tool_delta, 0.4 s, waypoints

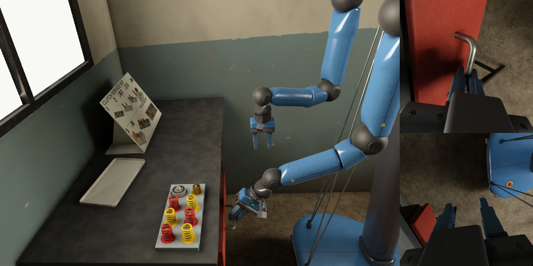R 199 697 1134, 0 100 0, 100 0 -8, 46. L 46 835 866, -64 77 5, 77 64 -5, 10. Base. Camera 1545, -5 48 88, 100 9 0

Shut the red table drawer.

R500499501500500500500 L500490509501500500490
